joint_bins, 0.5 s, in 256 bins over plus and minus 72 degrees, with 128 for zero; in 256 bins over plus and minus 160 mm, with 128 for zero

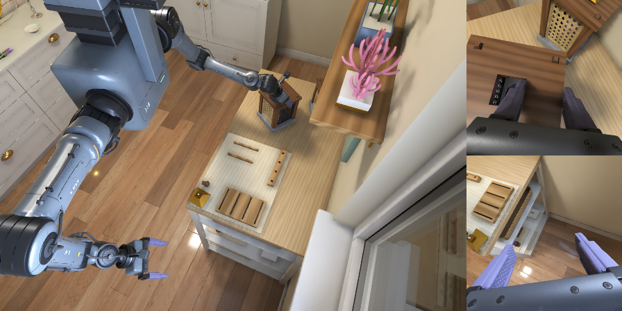R joints -31 116 -70 128 50 -2 -112, 212 -456 1062, 58 24 -77, 37 -93 -1, 94. L joints 3 33 -16 98 8 -74 -122, 527 426 996, 44 43 -79, 70 -72 -1, 58. Torso joints 699. Base. Camera 507 -608 2045, -13 52 -84, 97 23 -2

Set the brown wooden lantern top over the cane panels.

128 128 128 128 128 128 128 255 128 128 128 128 128 129 128 194 128 128 128 128
